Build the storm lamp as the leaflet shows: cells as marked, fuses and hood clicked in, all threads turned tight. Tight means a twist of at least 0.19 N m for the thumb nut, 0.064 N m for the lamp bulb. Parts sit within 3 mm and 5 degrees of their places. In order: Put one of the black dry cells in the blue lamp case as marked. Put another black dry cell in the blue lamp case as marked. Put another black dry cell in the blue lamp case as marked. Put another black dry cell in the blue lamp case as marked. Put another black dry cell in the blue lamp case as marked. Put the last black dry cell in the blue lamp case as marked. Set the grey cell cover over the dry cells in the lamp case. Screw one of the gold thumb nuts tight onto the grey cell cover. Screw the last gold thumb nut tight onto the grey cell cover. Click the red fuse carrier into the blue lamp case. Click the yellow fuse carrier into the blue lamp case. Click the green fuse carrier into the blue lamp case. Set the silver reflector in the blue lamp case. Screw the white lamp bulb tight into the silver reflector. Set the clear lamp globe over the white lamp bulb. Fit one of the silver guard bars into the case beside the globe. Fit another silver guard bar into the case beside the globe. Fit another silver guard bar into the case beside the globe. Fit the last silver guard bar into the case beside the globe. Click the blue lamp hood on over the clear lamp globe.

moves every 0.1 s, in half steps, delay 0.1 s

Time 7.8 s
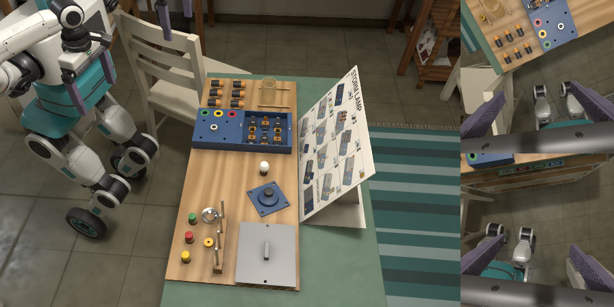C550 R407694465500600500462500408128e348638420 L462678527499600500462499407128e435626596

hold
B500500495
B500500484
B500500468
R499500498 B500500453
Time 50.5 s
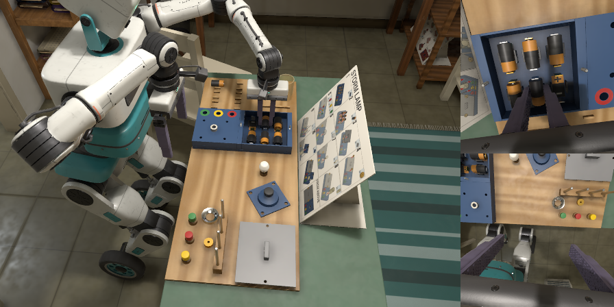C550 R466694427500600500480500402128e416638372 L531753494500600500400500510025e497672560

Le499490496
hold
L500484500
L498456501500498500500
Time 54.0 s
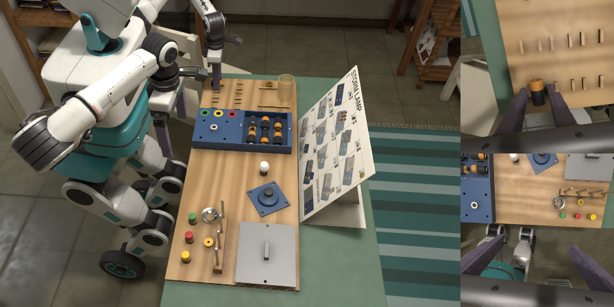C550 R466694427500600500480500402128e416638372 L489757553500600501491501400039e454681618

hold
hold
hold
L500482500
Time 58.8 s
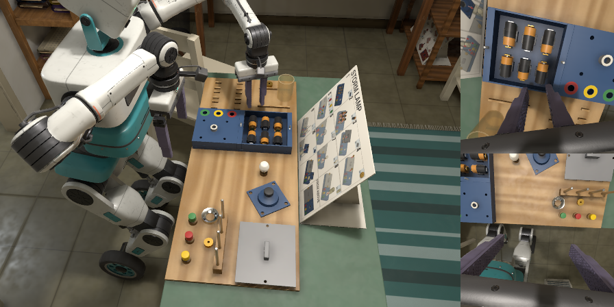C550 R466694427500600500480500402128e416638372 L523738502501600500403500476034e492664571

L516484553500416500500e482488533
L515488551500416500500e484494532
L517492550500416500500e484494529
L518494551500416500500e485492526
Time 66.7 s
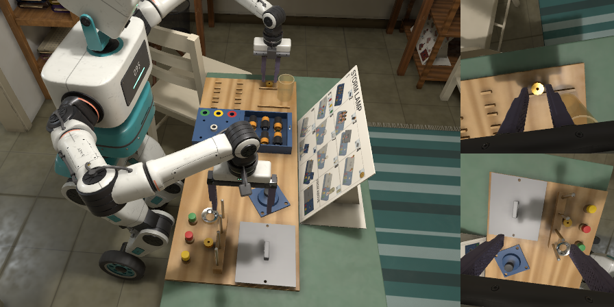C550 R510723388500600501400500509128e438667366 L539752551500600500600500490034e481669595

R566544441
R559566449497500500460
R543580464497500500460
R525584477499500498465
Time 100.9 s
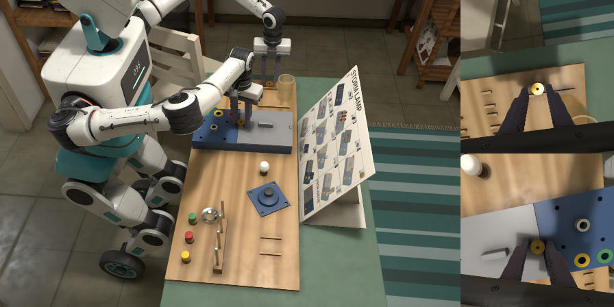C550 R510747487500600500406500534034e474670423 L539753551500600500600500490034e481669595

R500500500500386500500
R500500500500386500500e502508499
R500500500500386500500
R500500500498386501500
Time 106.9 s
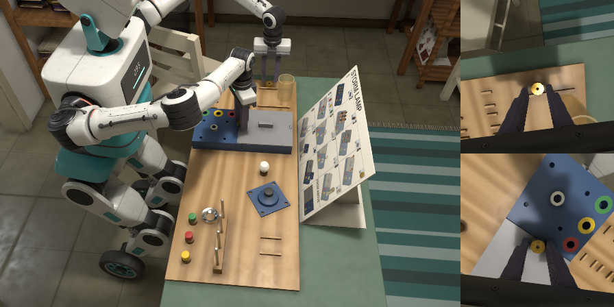C550 R510747487500600500454500589034e473667424 L539753551500600500600500490034e481669595

R500500500500386500500
R500500500500386500500
R500500500500386500500
R501500502500386500500
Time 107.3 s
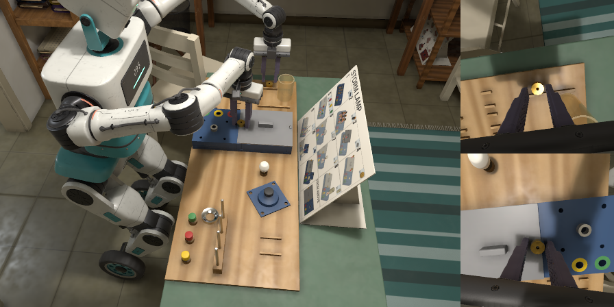C550 R510747487500600500403500524034e474670423 L539753551500600500600500490034e481669595

R500500500500386500500
R500500500501386502500
R500500500500386500500
R500500500500386500500
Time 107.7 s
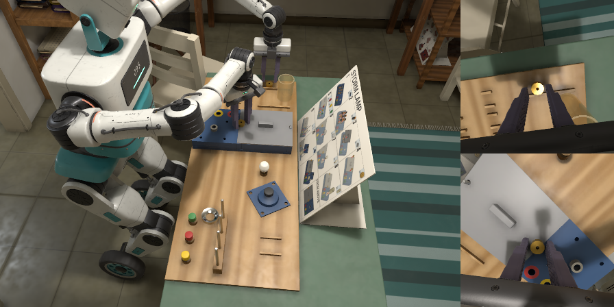C550 R511747487500600500419500442034e474673422 L539752551500600500600500490034e481669595

R500500500500386500500
R500500500500386500500e501504502
R500502500500386500500
R500500500499386498500
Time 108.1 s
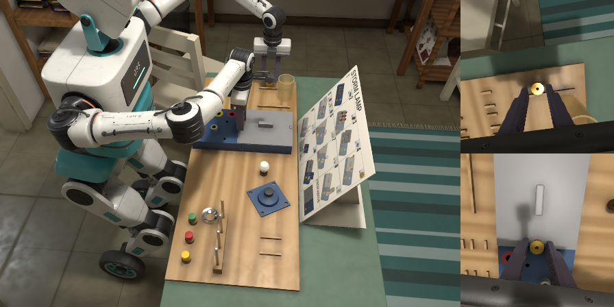C550 R510747487500600501491501400034e475676421 L539753551500600500600500490034e481669595

R500500500499386498500
R500500500500392500500
R500500500500434500500
R500500500500476500500
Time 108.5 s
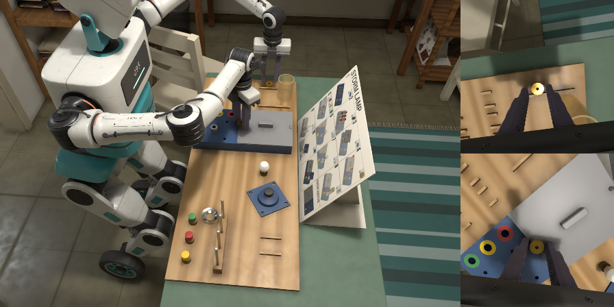C550 R510747488500600501565501424034e475678421 L539752551500600500600500490034e481669595

hold
hold
R500500500498504501483
R500500500500514500500
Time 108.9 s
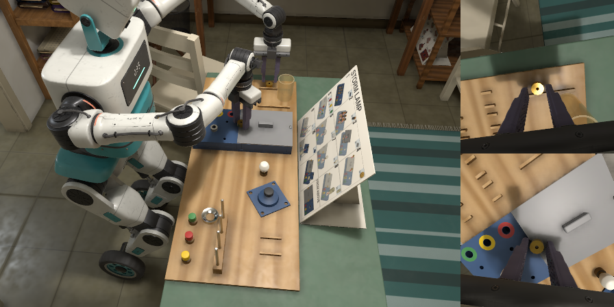C550 R510747488500600501568501427034e475678421 L539752551500600500600500490034e481669595

R500500500500552500500
R500500500500590500500
R500500500500606500500
R502500499500608500500
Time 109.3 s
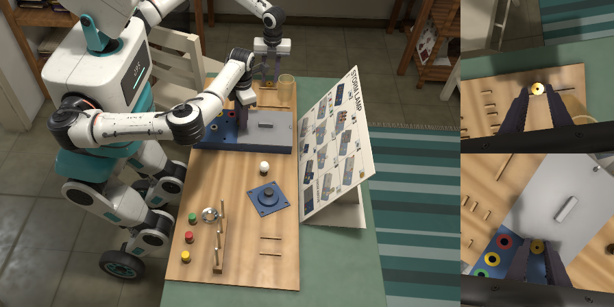C550 R510747488500600500537500407026e475677421 L539752551500600500600500490034e481669595

R502500499500608500500e499482506
R502500499500608500500
R502500499500610500500
R502500499498610501500
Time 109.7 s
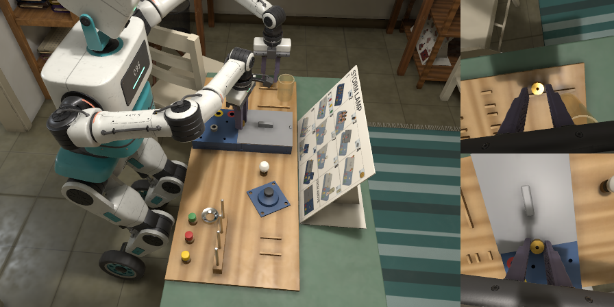C550 R510747488500600500449501414026e475674421 L539752551500600500600500490034e481669595

R500500500498610501500
R500500500500610500500
R502500499500608500500
R502500499500608500500
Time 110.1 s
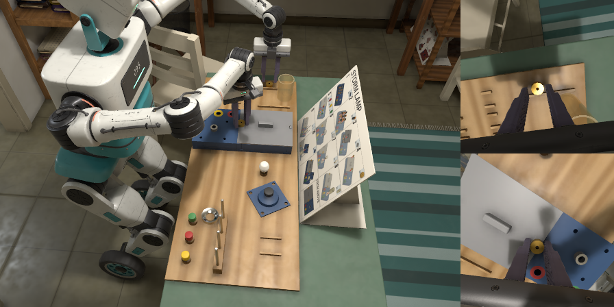C550 R510747488500600500402500479026e474672422 L539753551500600500600500490034e481669595

R502500499500610500500
R503500500500610500500
R503500500500608500500
R503500500500610500500e496480508
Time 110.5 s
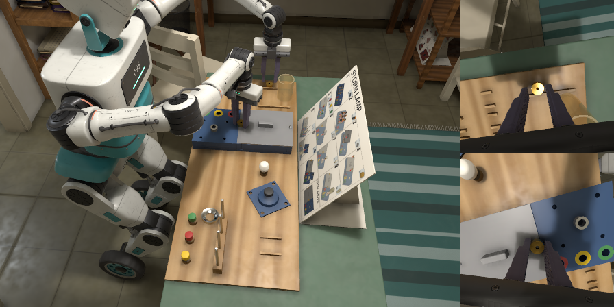C550 R510747488500600500413500549026e474670422 L539752551500600500600500490034e481669595

R503500500500610500500
R502500499500610500500
R502500499500610500500
R502500499500610500500
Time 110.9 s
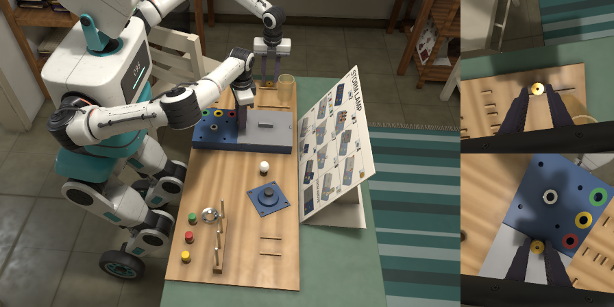C550 R510747488500600500486500599026e473666424 L539752551500600500600500490034e481669595

R502500499500610500500
R502500499500610500500
R500500500498610501500
R500500500498610501500e492476516
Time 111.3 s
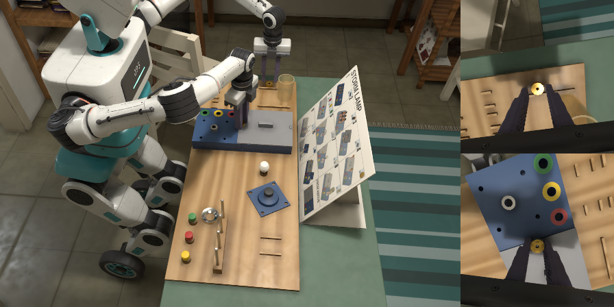C550 R511747487500600500555500584025e472663425 L539753551500600500600500490034e481669595

R500500500500612500500
R500500500500606500500
R501500502500578500500
R501500502500548500500
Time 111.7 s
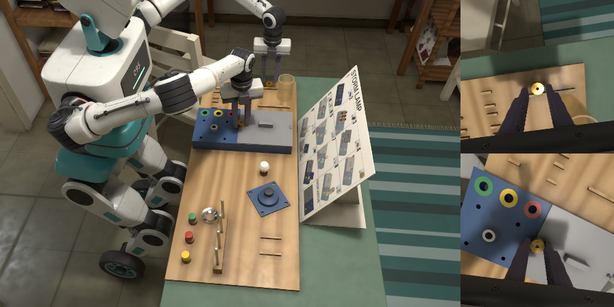C550 R510747487500600500599500512026e470658428 L539752551500600500600500490034e481669595

R501500502500522500500
hold
hold
R502500499500524500500
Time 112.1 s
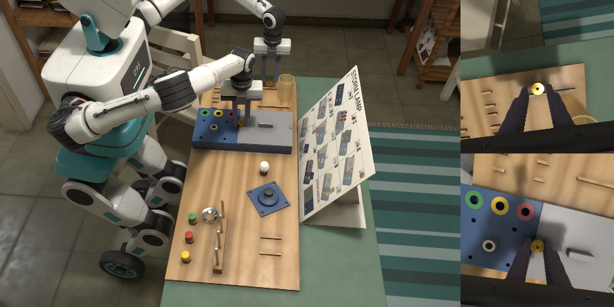C550 R510747488499600500600501498024e470657429 L539752551500600500600500490034e481669595

R502500499500544500500
R501500502500534500500
hold
hold
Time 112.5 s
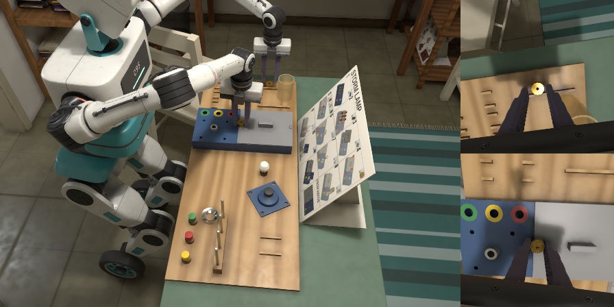C550 R510747487499600500598501479026e469656429 L539752551500600500600500490034e481669595

R503500500500504500511
hold
hold
hold
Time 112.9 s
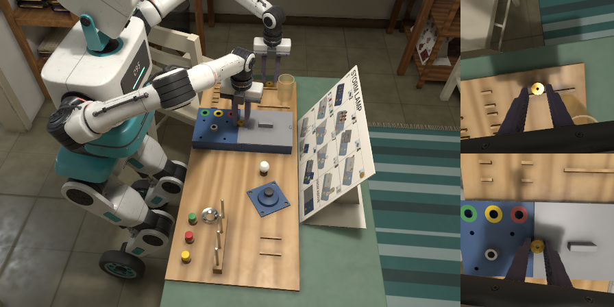C550 R510747487499600500598501478026e469656429 L539752551500600500600500490034e481669595

R498496501 L500502500
R497472500 L500514500499500498500
R497448492 L500526497
R484454455 L499528498
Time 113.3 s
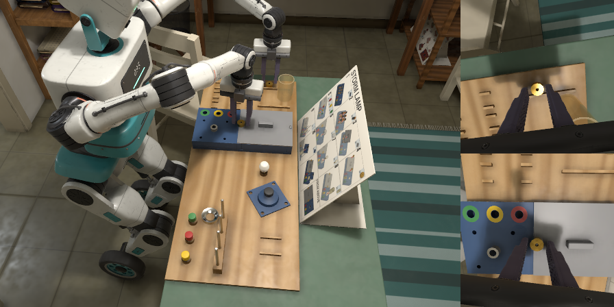C550 R510743487499600500597501477037e469655429 L539755551500600500600500490034e481669595

R469476414 L502524499
R460494392 L500514500
R457504388500500500500
R454510387
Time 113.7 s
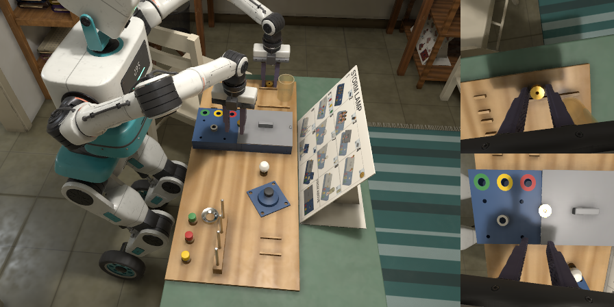C550 R504738469500600500597500477037e463648414 L539759550500600500600500490034e481672595

R456512386
R457512388
R456512386
R457512385
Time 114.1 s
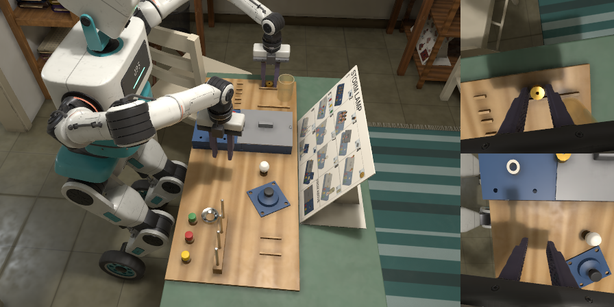C550 R494741445500600501597500477037e452646392 L539759550500600500600500490034e481672595

R457514385e427512422
R457514388e423534415
R457512388e420572405
R457512385e412592408
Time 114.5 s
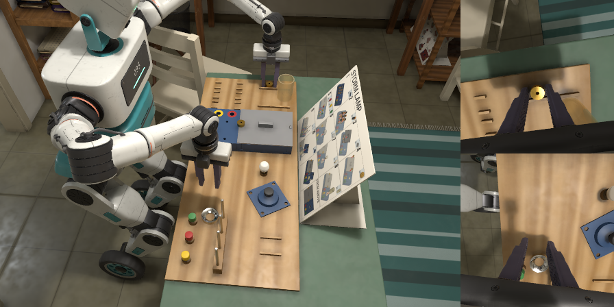C550 R484743420500600501597500477037e436650372 L539759551500600500600500490034e481672595

R459514384e405590426
R460514388e408574449
R461512397e415562466
R468508417e436548480
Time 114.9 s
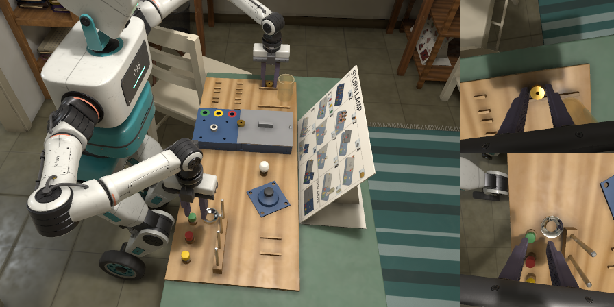C550 R475746396500600501597500477037e415669356 L539759550500600500600500490034e481671595

R478506439e454534489
R491504467
R496502488
hold
